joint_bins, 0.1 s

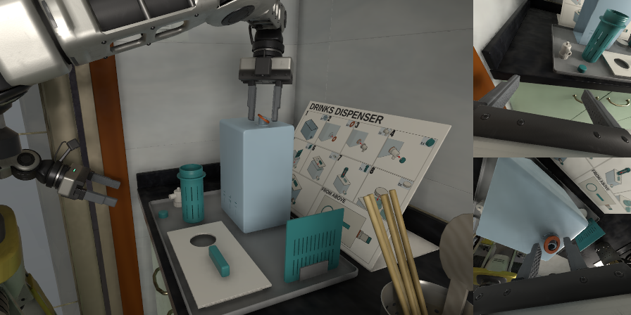R joints 109 14 -112 57 -64 103 3, 517 -147 1095, -23 -17 -96, 59 -81 0, 40. L joints -58 4 -2 139 39 -24 -44, 263 151 880, 83 -32 -45, -36 -93 0, 110. Torso joints 460. Base. Camera 59 -656 1205, 58 76 -29, 80 -60 -1

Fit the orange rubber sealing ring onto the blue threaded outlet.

130 130 130 129 129 128 126 86 128 128 128 128 128 128 128 255 128 128 128 128
